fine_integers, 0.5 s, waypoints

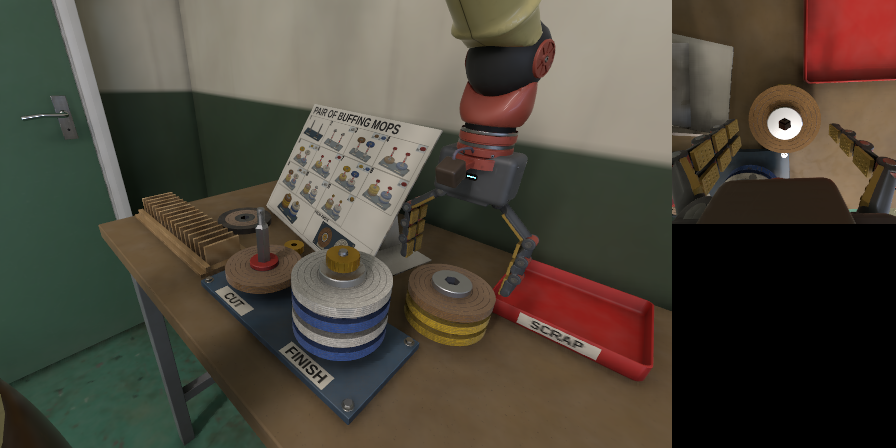R 506 -408 87, 0 1 -100, -48 -88 -1, 132. Base. Camera 87 -328 344, 87 21 -44, 25 -97 4
50583,-40843,8672,-30391,7728,-20,13153,0,0,0

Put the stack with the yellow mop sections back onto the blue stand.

50781,-40834,517,-30389,7730,-22,13154,0,2,0
